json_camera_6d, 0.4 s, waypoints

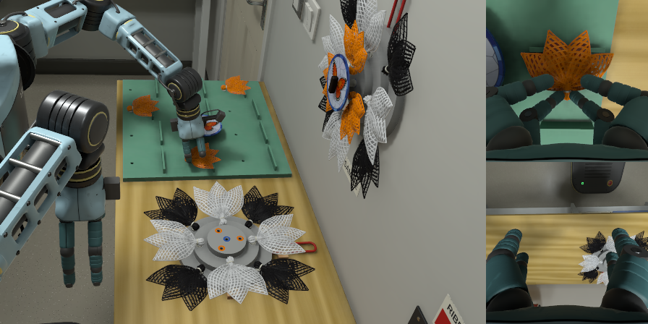R -236 120 814, -11 78 62, -16 -63 76, 112, tips 19 -66 131, 19 66 131, -19 66 131, -19 -66 131. L -128 -19 1454, 6 76 65, 17 64 -75, 28, tips 19 22 109, 19 -22 109, -19 -11 130, -19 11 130. Base. Camera 926, 11 -78 -62
{"right": {"position": [-0.236, 0.120, 0.814], "rotation": [-0.980, 0.015, -0.197, -0.162, -0.631, 0.759], "gripper": 0.112, "thumb": [0.019, -0.066, 0.131], "index": [0.019, 0.066, 0.131], "middle": [-0.019, 0.066, 0.131], "ring": [-0.019, -0.066, 0.131]}, "left": {"position": [-0.128, -0.019, 1.454], "rotation": [0.984, -0.156, 0.088, 0.168, 0.635, -0.754], "gripper": 0.028, "thumb": [0.019, 0.022, 0.109], "index": [0.019, -0.022, 0.109], "middle": [-0.019, -0.011, 0.130], "ring": [-0.019, 0.011, 0.130]}, "base": [0.000, 0.000, 0.000]}

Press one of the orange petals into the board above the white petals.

{"right": {"position": [-0.236, 0.120, 0.814], "rotation": [-0.980, 0.015, -0.197, -0.162, -0.632, 0.758], "gripper": 0.112, "thumb": [0.019, -0.066, 0.131], "index": [0.019, 0.066, 0.131], "middle": [-0.019, 0.066, 0.131], "ring": [-0.019, -0.066, 0.131]}, "left": {"position": [-0.115, -0.063, 1.404], "rotation": [0.959, -0.226, 0.173, 0.279, 0.628, -0.726], "gripper": 0.027, "thumb": [0.019, 0.022, 0.109], "index": [0.019, -0.021, 0.109], "middle": [-0.019, 0.002, 0.124], "ring": [-0.019, -0.001, 0.125]}, "base": [0.000, 0.000, 0.000]}
